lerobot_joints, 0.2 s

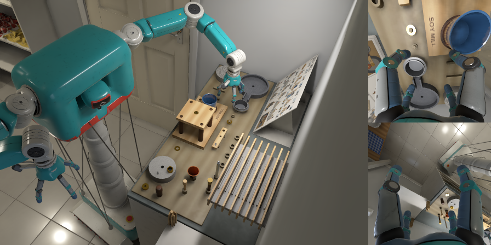R joints 65 91 -38 124 -67 103 144, 328 -360 372, 0 0 -100, 0 100 0, 126, tips 0 -73 123, 72 0 123, 0 72 123, -72 0 123. L joints 53 86 -72 87 -84 69 -119, 423 541 133, -1 -1 -100, -66 -75 1, 98, tips 0 56 123, 55 0 123, 0 -55 123, -56 0 123. Torso joints 593. Base. Camera 952 -543 1279, -39 52 -76, 79 61 1
{"right_j1.pos": 65.1, "right_j2.pos": 91.5, "right_j3.pos": -37.7, "right_j4.pos": 124.3, "right_j5.pos": -67.5, "right_j6.pos": 103.4, "right_j7.pos": 143.5, "right_grip.pos": 100, "right_thumb_x.pos": 0.0, "right_thumb_y.pos": -72.6, "right_thumb_z.pos": 123.2, "right_index_x.pos": 72.4, "right_index_y.pos": 0.0, "right_index_z.pos": 123.3, "right_middle_x.pos": 0.0, "right_middle_y.pos": 72.4, "right_middle_z.pos": 123.3, "right_ring_x.pos": -72.4, "right_ring_y.pos": 0.0, "right_ring_z.pos": 123.3, "left_j1.pos": 53.3, "left_j2.pos": 85.8, "left_j3.pos": -71.7, "left_j4.pos": 87.0, "left_j5.pos": -84.3, "left_j6.pos": 68.8, "left_j7.pos": -119.3, "left_grip.pos": 78, "left_thumb_x.pos": 0.0, "left_thumb_y.pos": 55.8, "left_thumb_z.pos": 123.2, "left_index_x.pos": 55.3, "left_index_y.pos": 0.0, "left_index_z.pos": 123.2, "left_middle_x.pos": 0.0, "left_middle_y.pos": -55.4, "left_middle_z.pos": 123.2, "left_ring_x.pos": -55.7, "left_ring_y.pos": 0.0, "left_ring_z.pos": 123.4, "t1.pos": 593.5, "forward.pos": 0.0, "left.pos": 0.0, "turn_left.pos": 0.0}

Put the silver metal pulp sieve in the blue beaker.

{"right_j1.pos": 65.1, "right_j2.pos": 91.5, "right_j3.pos": -37.7, "right_j4.pos": 124.3, "right_j5.pos": -67.5, "right_j6.pos": 103.4, "right_j7.pos": 143.5, "right_grip.pos": 100, "right_thumb_x.pos": 0.0, "right_thumb_y.pos": -72.5, "right_thumb_z.pos": 123.2, "right_index_x.pos": 72.3, "right_index_y.pos": 0.0, "right_index_z.pos": 123.3, "right_middle_x.pos": 0.0, "right_middle_y.pos": 72.3, "right_middle_z.pos": 123.3, "right_ring_x.pos": -72.3, "right_ring_y.pos": 0.0, "right_ring_z.pos": 123.3, "left_j1.pos": 53.7, "left_j2.pos": 79.5, "left_j3.pos": -71.8, "left_j4.pos": 73.2, "left_j5.pos": -83.7, "left_j6.pos": 69.6, "left_j7.pos": -123.7, "left_grip.pos": 78, "left_thumb_x.pos": 0.0, "left_thumb_y.pos": 55.9, "left_thumb_z.pos": 123.1, "left_index_x.pos": 55.7, "left_index_y.pos": 0.0, "left_index_z.pos": 123.2, "left_middle_x.pos": 0.0, "left_middle_y.pos": -55.8, "left_middle_z.pos": 123.2, "left_ring_x.pos": -56.0, "left_ring_y.pos": 0.0, "left_ring_z.pos": 123.3, "t1.pos": 593.5, "forward.pos": 0.0, "left.pos": 0.0, "turn_left.pos": 0.0}
